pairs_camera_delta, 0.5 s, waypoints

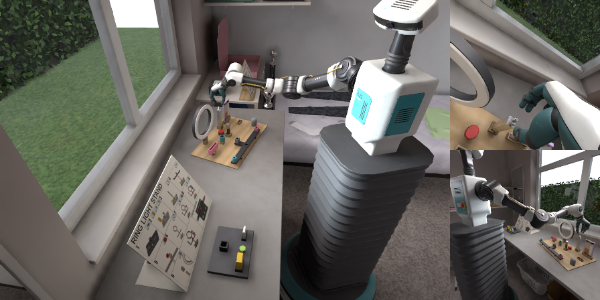R -37 -277 1637, 5 78 62, -89 -25 39, 34, tips 15 22 124, 24 71 125, 6 72 125, -10 41 66, -21 39 60. Base. Camera 1002, -4 -78 -63

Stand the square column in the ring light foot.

position x=+0 y=+47 z=+41 rotation rx=+0.3 ry=-0.6 rz=-0.1 grip=-1 thumb thumb_x=+0 thumb_y=+0 thumb_z=+0 index index_x=+0 index_y=+0 index_z=+0 middle middle_x=+0 middle_y=+1 middle_z=+0 ring ring_x=+0 ring_y=+0 ring_z=+0 little little_x=+0 little_y=+0 little_z=+0 | base forward=+0 left=+0 turn_left=+0.0
